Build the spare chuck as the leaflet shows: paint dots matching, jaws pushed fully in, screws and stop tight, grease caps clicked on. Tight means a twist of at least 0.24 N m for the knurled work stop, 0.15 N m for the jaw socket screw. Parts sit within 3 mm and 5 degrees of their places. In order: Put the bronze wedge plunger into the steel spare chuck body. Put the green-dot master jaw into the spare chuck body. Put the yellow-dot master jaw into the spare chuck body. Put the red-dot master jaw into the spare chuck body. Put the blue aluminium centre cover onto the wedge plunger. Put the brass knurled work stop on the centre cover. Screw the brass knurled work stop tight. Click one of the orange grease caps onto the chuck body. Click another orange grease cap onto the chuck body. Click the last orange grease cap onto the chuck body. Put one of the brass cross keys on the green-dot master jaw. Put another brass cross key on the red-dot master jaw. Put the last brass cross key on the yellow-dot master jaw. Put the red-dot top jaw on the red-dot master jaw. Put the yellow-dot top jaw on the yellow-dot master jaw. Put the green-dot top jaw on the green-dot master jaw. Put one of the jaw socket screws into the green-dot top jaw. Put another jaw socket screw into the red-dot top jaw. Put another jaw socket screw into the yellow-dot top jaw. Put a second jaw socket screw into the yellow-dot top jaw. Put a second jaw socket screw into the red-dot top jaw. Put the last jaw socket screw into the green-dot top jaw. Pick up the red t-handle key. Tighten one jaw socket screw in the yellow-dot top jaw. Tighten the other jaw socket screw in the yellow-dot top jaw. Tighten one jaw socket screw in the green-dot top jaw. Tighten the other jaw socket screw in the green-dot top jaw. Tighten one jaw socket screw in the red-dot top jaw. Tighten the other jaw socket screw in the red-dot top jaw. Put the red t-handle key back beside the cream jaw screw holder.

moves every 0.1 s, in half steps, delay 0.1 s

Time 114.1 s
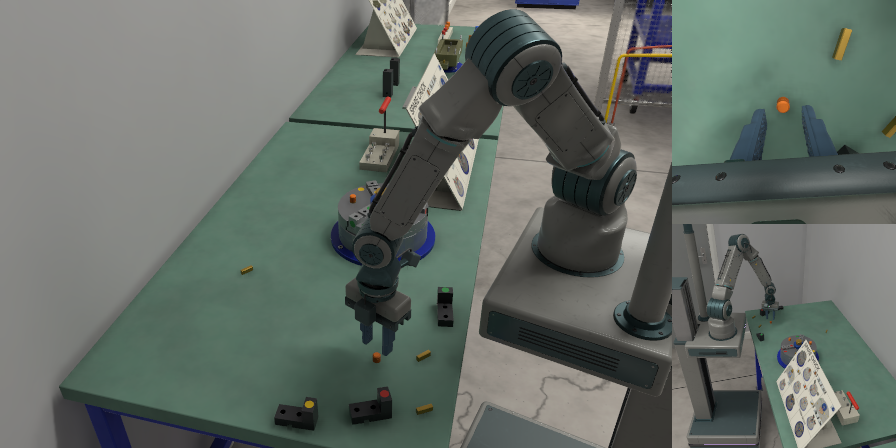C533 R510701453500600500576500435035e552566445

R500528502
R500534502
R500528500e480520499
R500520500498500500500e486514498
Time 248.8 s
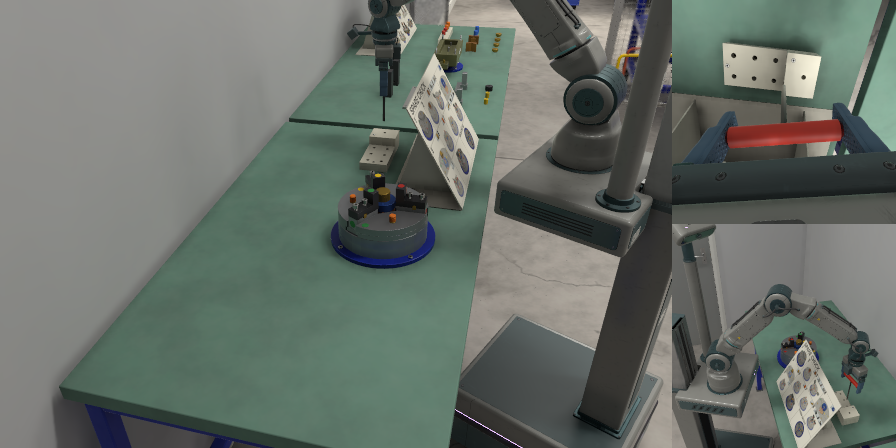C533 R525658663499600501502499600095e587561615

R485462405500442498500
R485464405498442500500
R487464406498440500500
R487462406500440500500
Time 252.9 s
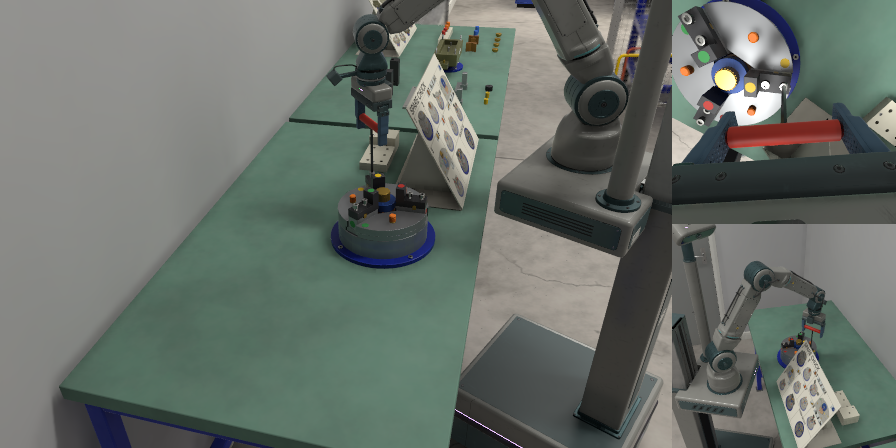C533 R513653574500600500475500597095e590551579

R500500500500604500500
R500500500500604502500
R500500500500604502500
R500500500500604502500e501502473
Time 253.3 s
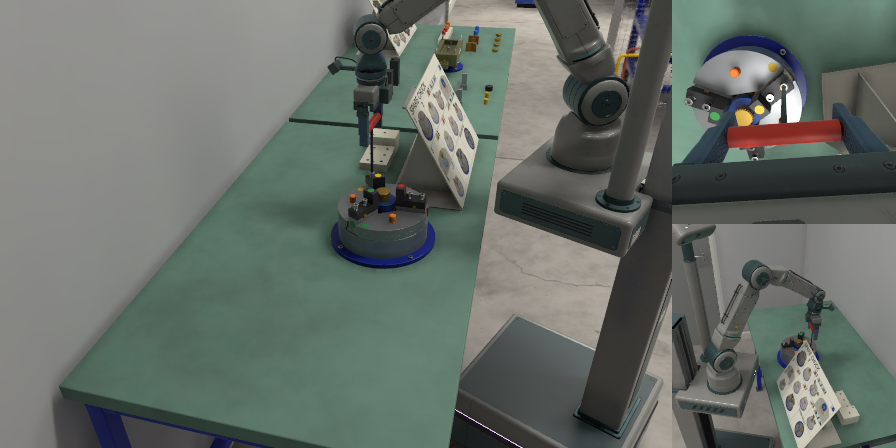C533 R513653574500600501543499591095e590551575

R500500500498604500500
R500500500500604502500
R500500500500604502500
R500500500500606502500
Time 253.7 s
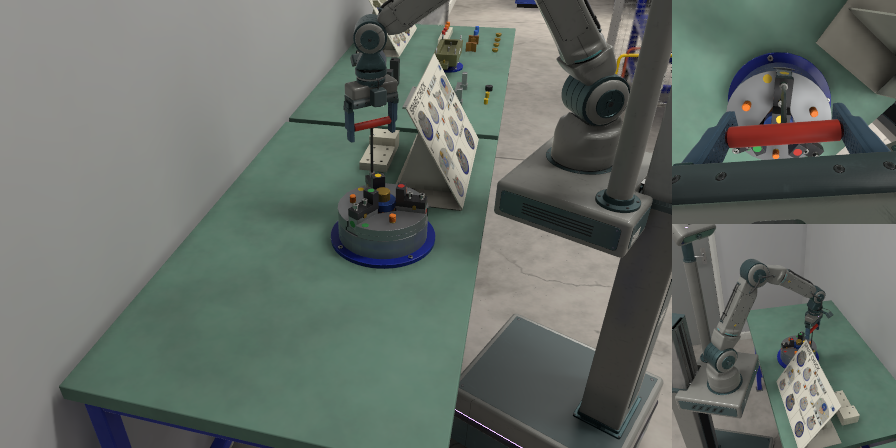C533 R513653575500600501594499534095e590552570

R500500500500606500500
R500500500500604502500
R500500500500604502500
R500500500500604502500
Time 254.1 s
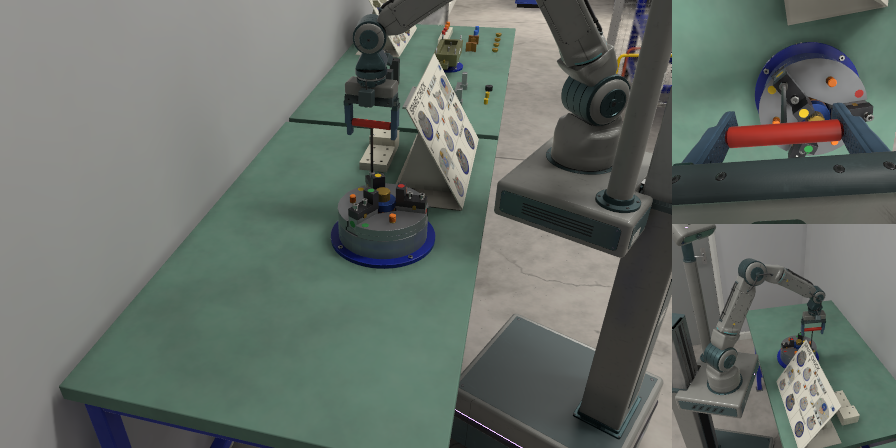C533 R514653575500600500590500456095e590552565

R500498500500594500500e500506469
R500490500502544500500
R500482500502486500500
R500484502500436502500
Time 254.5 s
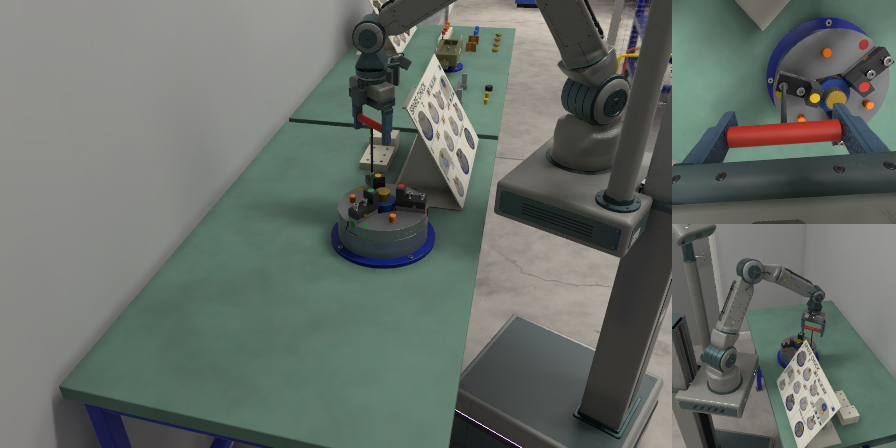C533 R513651574500600500563500422095e591553561

R501494502500404500500
R500500500500392500500
R498500500500392500500
R500498502500392500500
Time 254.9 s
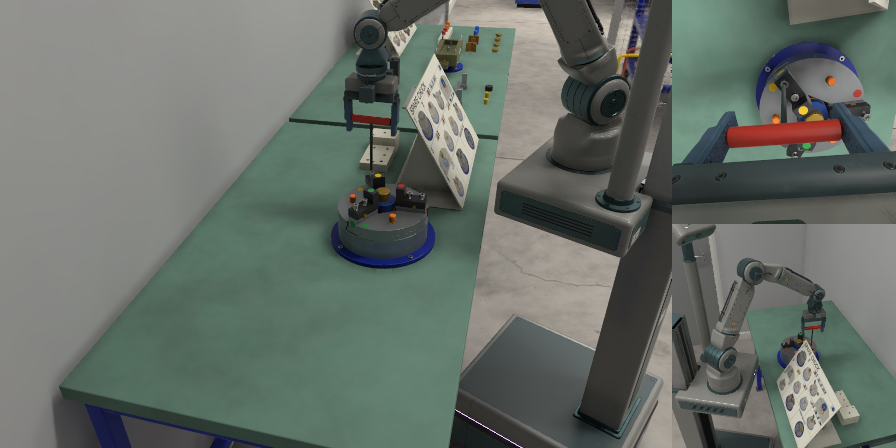C533 R513650574500600500597500478095e591552565

R500498502500390500500
R500500500500388500500
R500500498500390500500
R500498500500390498500
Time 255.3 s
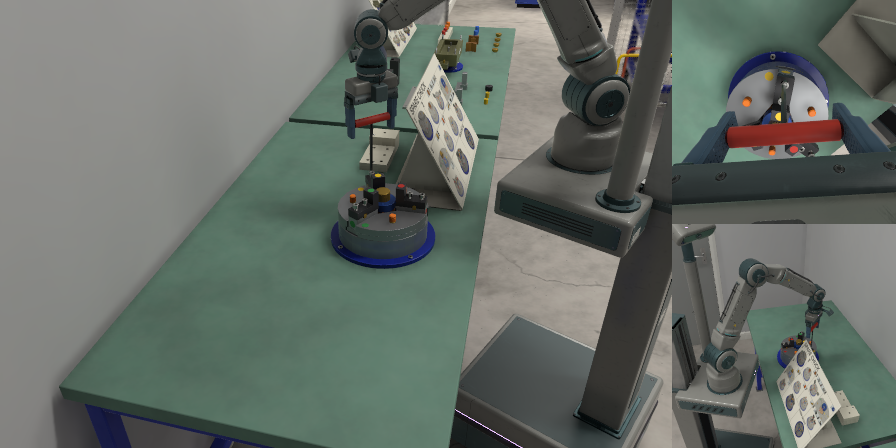C533 R513650575500600500582500557095e591551571

R500498500500390498500
R500500500500390500500
R500500498500390500500
R500500498500390500500
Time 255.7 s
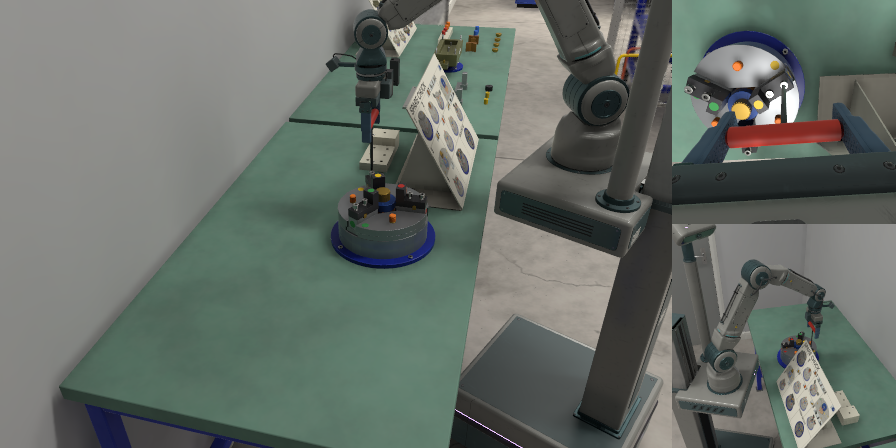C533 R513650574500600500513500599095e591551576

R500500500500390500500
R500500500500390500500
R502498500500388500500e500500515
R502498500500388500500
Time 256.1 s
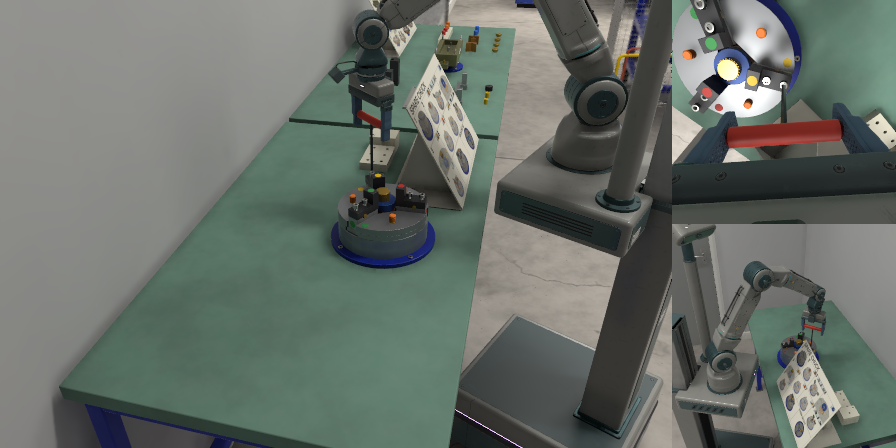C533 R513650574500600500427500568095e591551581

R502500499500390500500
R502500500500390500500
R500500500500390500500
R500500500500390500500
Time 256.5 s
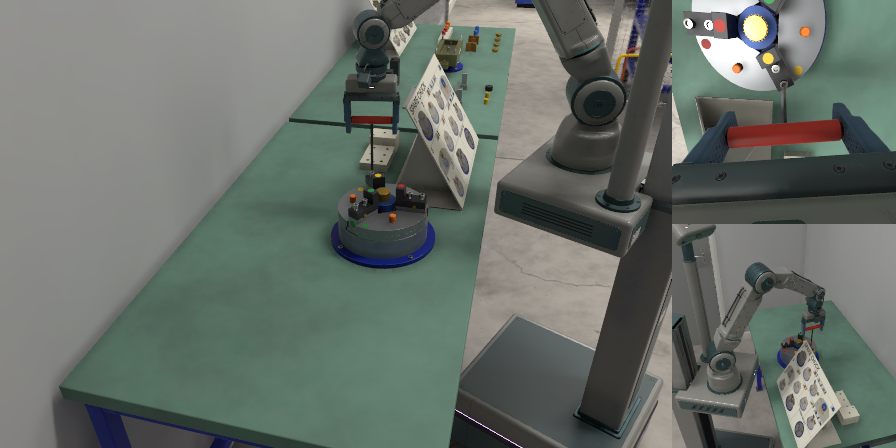C533 R513650574500600500400500492095e591551586

R502500500500390500500
R502498500500390500500
R502500500500394500500
R500502500500420500500
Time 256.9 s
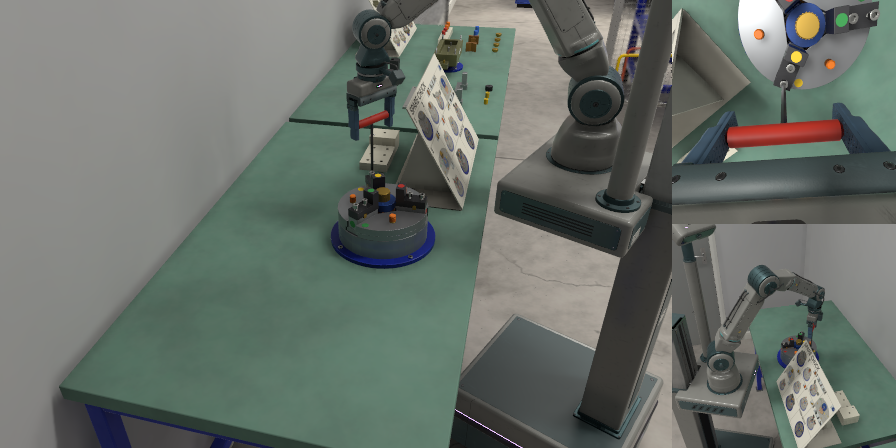C533 R513650574500600500431500428095e591552590

R500504500500452500500
R502510500500476500500
R502514500
R500510500
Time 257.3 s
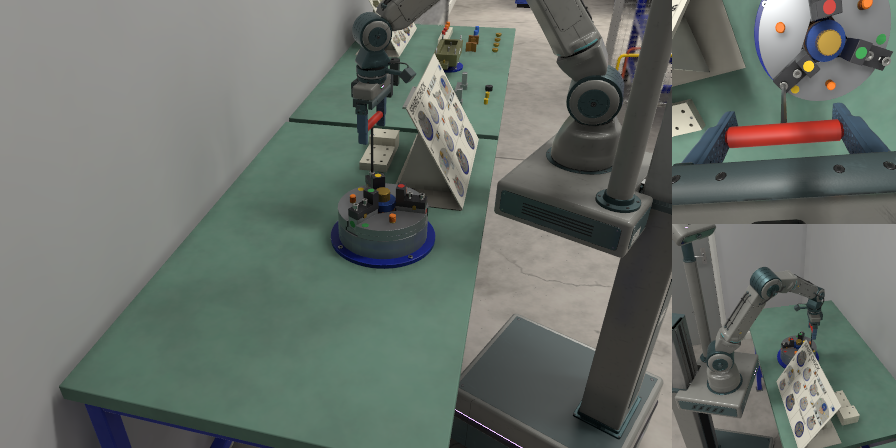C533 R513652574500600500459500409095e590553594

hold
hold
hold
R500500500500516500500
R500502500500536500500
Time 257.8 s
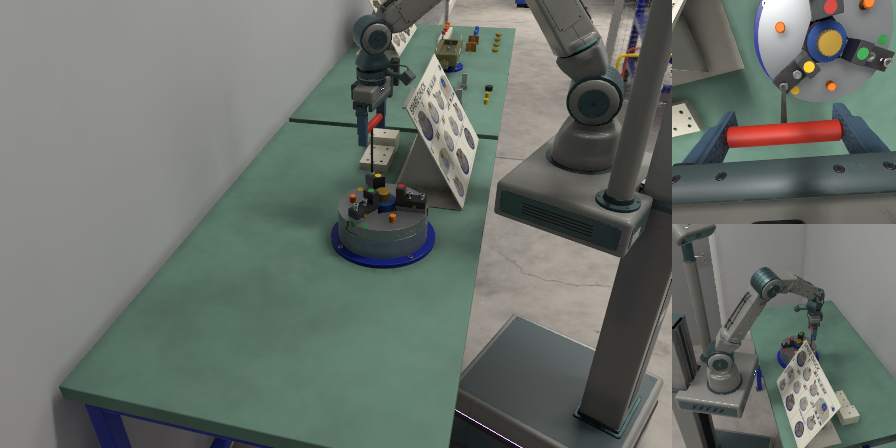C533 R513653574500600500457500410095e589553593

R500502500500564500500
R500502500500590500500
R500502500500602500500
R500502500500606500500
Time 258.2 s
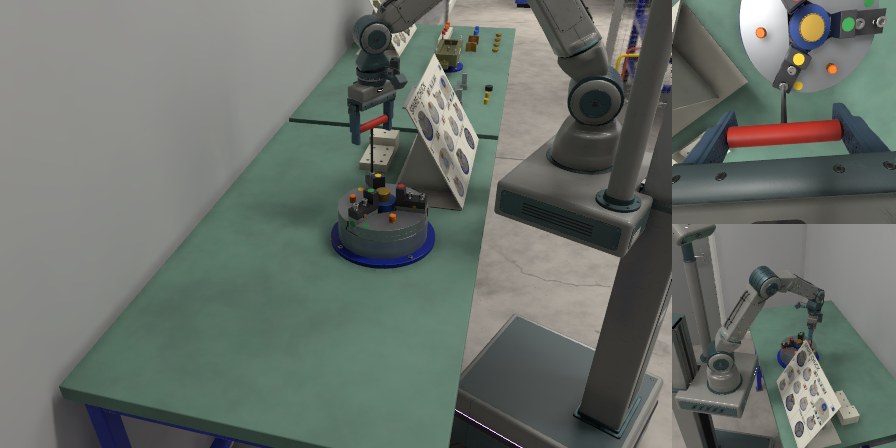C533 R513653574500600500422500437095e590552591

R500502500500606500500e500496469
R500502500500604500500
R498500500500604498500
R498500500500604498500
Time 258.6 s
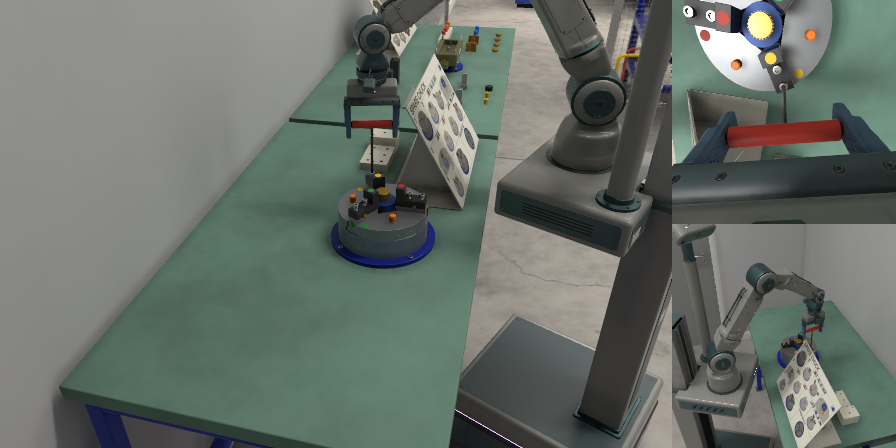C533 R513653574499600500401499512095e590551585

R500500500500606500500
R502500500500606502500
R500500500500604502500
R500500500498604500500
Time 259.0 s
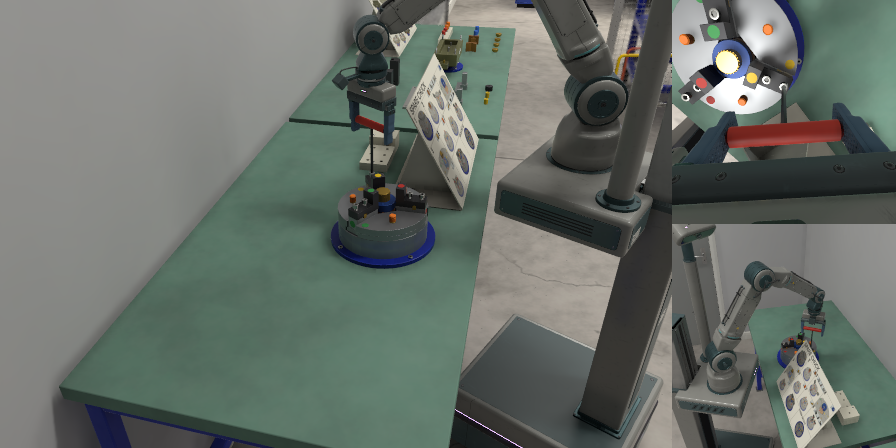C533 R513653574500600501447499585095e590551579

R500500500498604500500
R500500500500604500500
R500500500500606500500
R500500500498606500500e501502473
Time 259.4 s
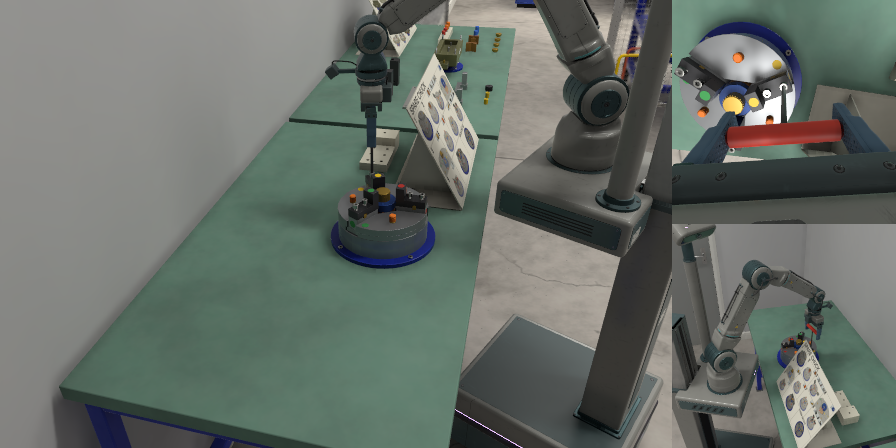C533 R513653574500600501513499599095e590551575

R500500500498604501500
R500500500500604500500
R500500500500604500500
R500500500500604502500
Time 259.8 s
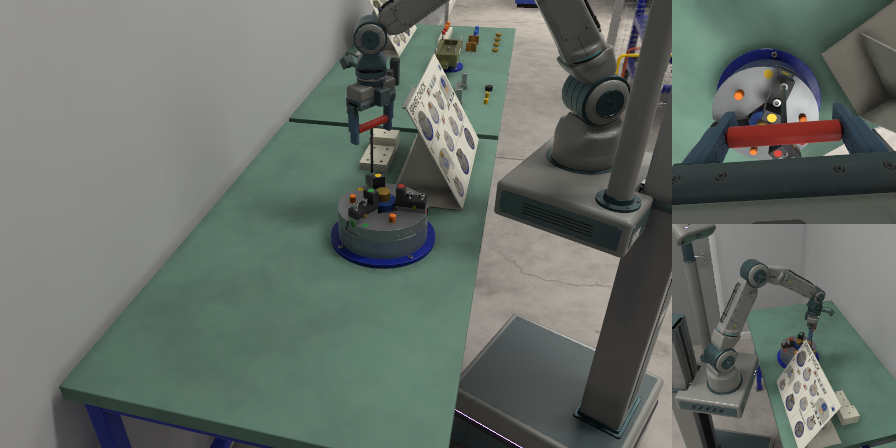C533 R513653575501600500580499560095e590552570

R502500500500606502500
R500500500500606502500
R500500500500604500500
R500500500502604500500
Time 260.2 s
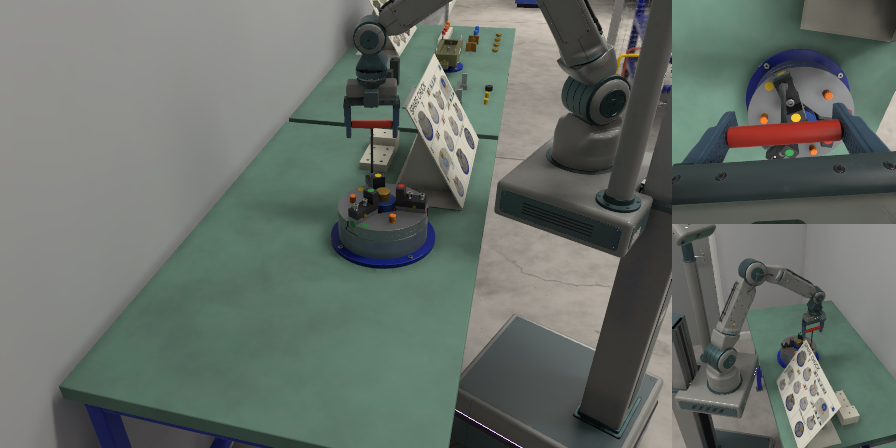C533 R513653575501600500599499484095e590552565

R500500500502604500500
R500498500501594502500
R500490500500546502500
R500482500500488502500
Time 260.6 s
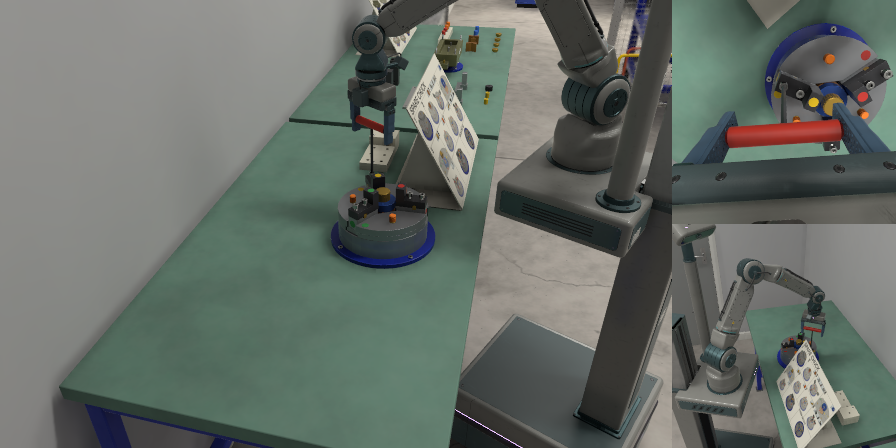C533 R514653574501600500557500418095e590553560

R500484502500436500500e507492512
R500494502500404500500e502494517
R500500500500392500500
R500500500500390500500
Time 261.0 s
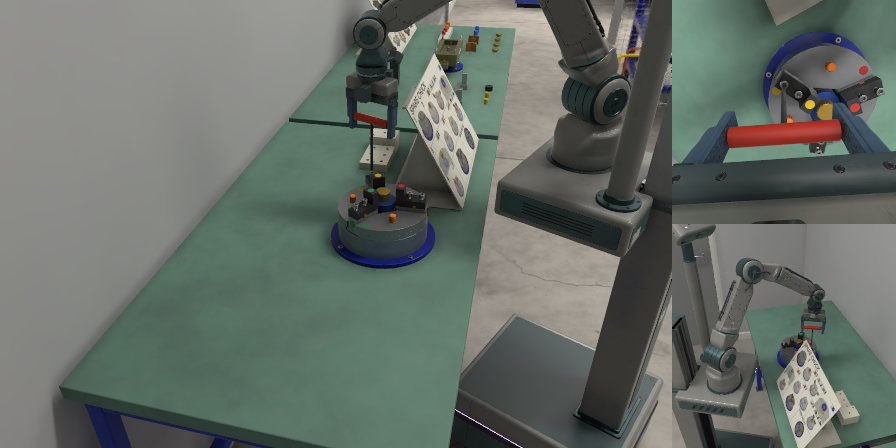C533 R513651574500600500591500458095e591552564

R500498500500390500500
R500498500500390500500
R500500500500390500500
R500500500500390500500
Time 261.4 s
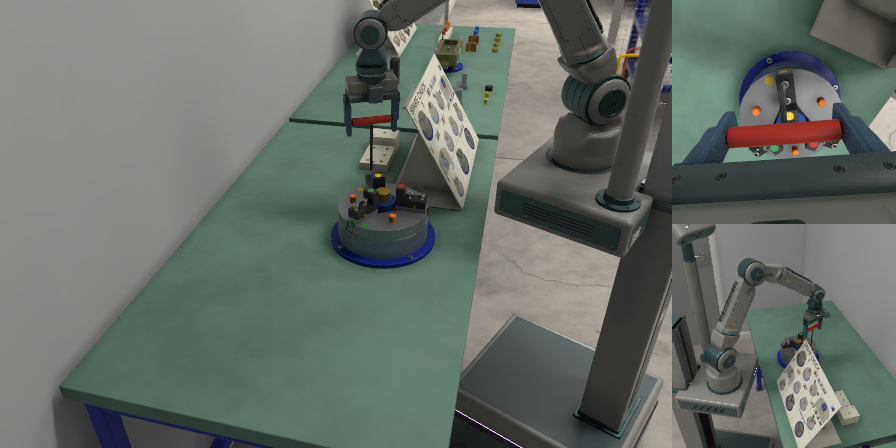C533 R513650574500600500596500529095e591551568

R500500500500390500500
R500498500500390500500
R500498500500390500500
R500500500500390500500
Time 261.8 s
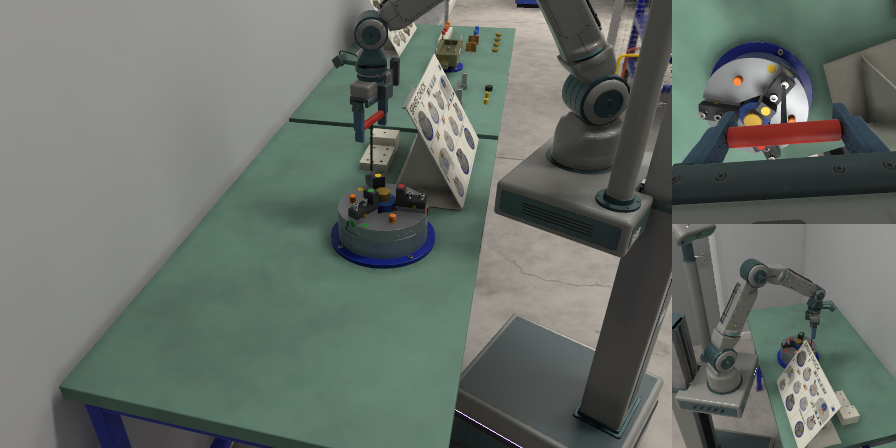C533 R513650574500600500533500594095e591550575

R500500500500390500500
R500500498500390500500
R502498499502388500500
R502500500502388500500e500502515
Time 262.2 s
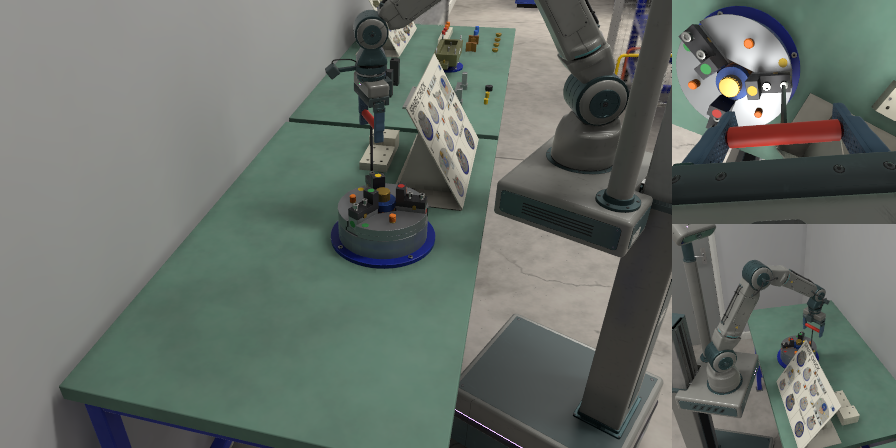C533 R513650574500600500452500588095e591550580

R502500500500390500500
R500500498500390500500
R500498500500390500500
R502498500500390500500
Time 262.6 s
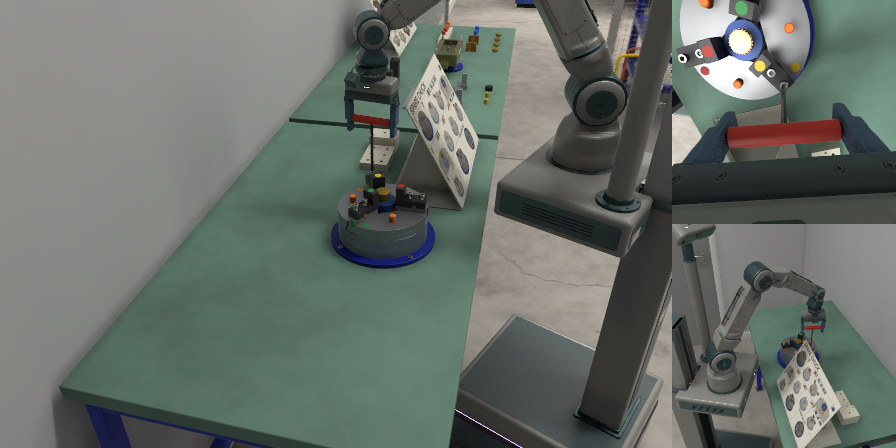C533 R513650574500600500406500533095e591551583

R502500500500390500500
R502500500500390500500
R500500500500390500500
R500500502500394500500
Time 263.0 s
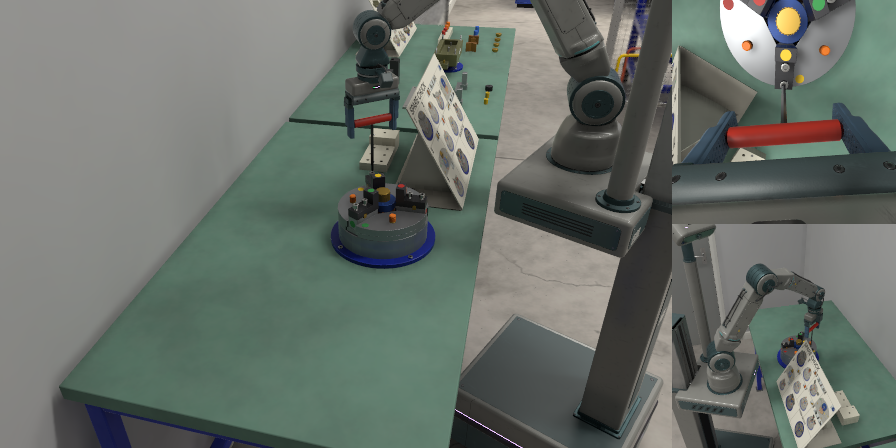C533 R513650574500600500412500452095e591551588

R502502500500420500500
R502504500500452500500
R500510500500476500500
R500514500e495502497
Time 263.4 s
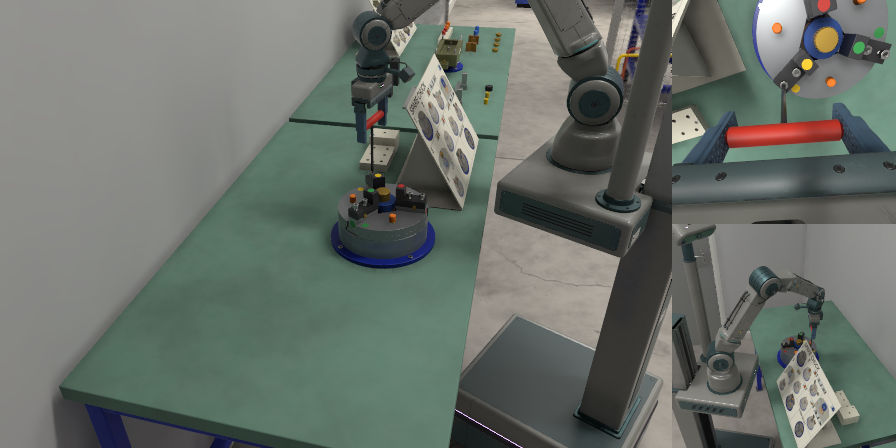C533 R514651574500600500455500411095e590552592

hold
R500502500
R500500500
hold
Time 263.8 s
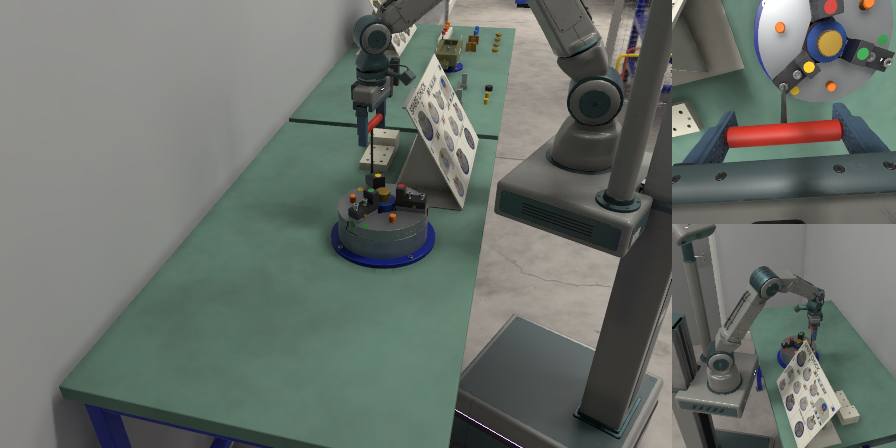C533 R513653574500600500458500409095e589553592

R502500500500502500500
R502500500500516500500
R500502500500534500500
R500502500500564500500
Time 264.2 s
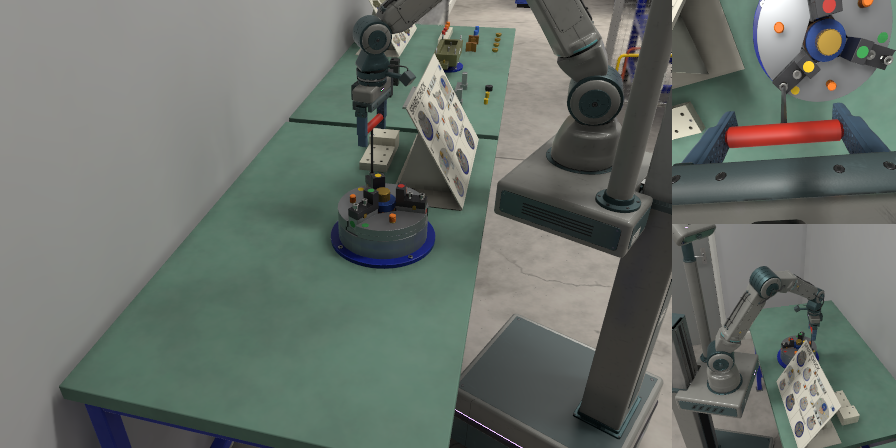C533 R514653574500600500454500411095e590553592

R500502500500590500500
R500502500500602500500
R500502500500606498500
R500502500500606498500
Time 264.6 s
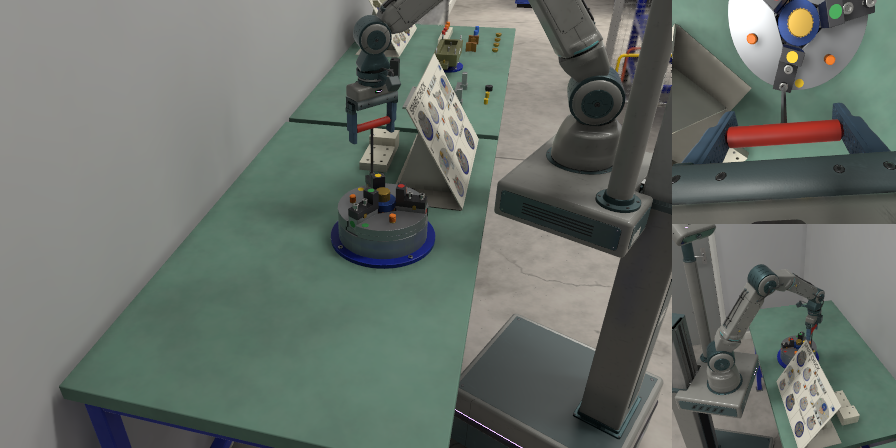C533 R513653574499600500412499453095e590552588

R500502500500604498500
R500502500500604500500
R500502500500606500500
R500502500500606498500
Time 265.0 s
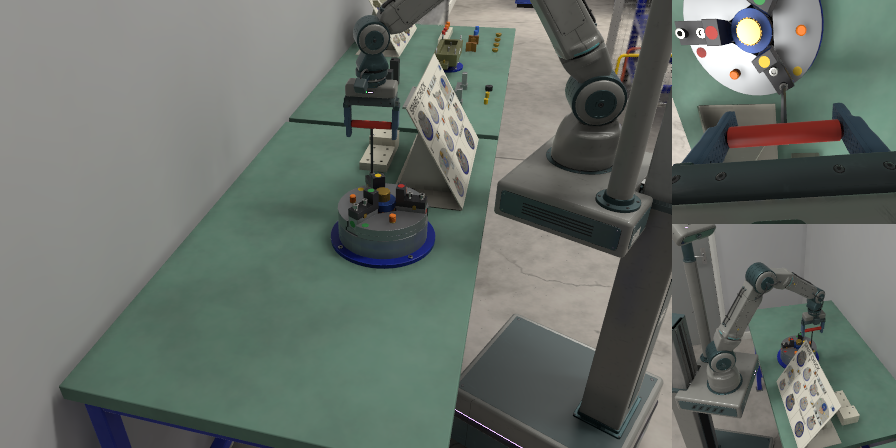C533 R513653574500600500405500531095e590551583

R500502500500604498500
R500502500500604500500e499500471
R500502500500604500500
R500500500500606500500
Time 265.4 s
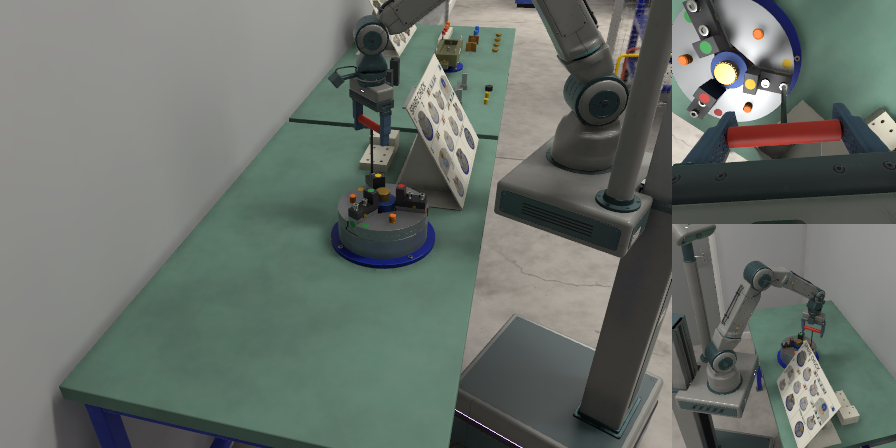C533 R513653574500600500465500593095e590551576

R500500500498606500500
R500500500498604500500
R500500500500604500500
R500500498500604500500
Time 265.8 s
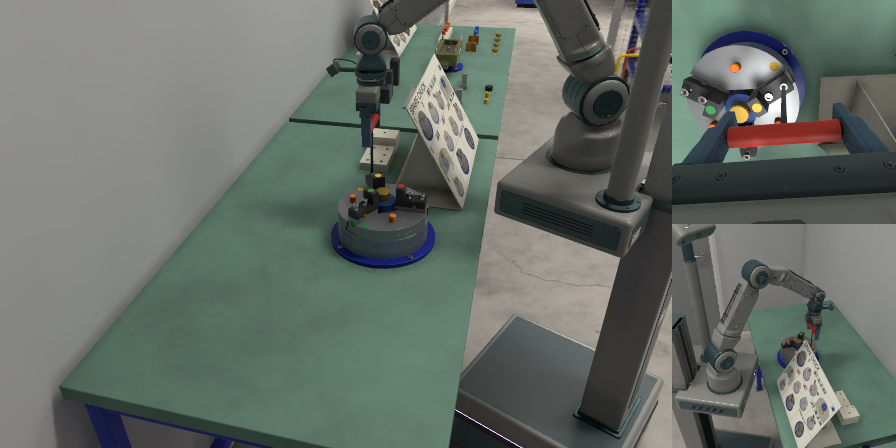C533 R513653575500600500533500594095e590552573

R502500500500606502500
R502500500500606502500
R500500500500604500500
R500500500500604500500e498506468
